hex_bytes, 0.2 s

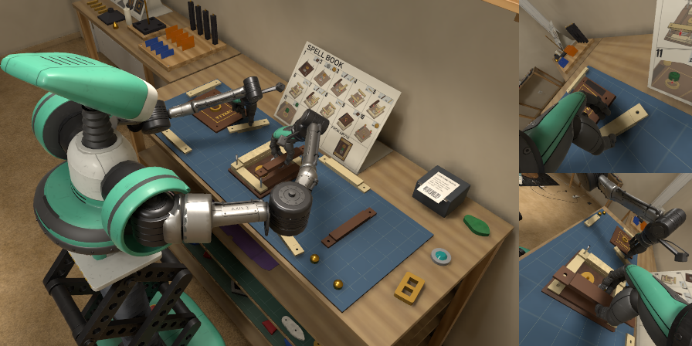R 71 974 1076, 0 100 0, -64 0 77, 25, tips 15 26 124, 24 65 125, 6 66 125, -10 40 63, -21 39 57. L -41 1026 1344, 0 100 0, 32 0 -95, 36, tips 14 -21 124, 24 -72 125, 6 -72 125, -10 -40 66, -22 -39 59. Base. Camera 1081, 0 70 72, 100 0 0

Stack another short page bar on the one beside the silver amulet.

800800800800800800C668008008008008008008008008008008008008008008007F8809812800800800A0E800800800800800800800800800800800800800800800800800800
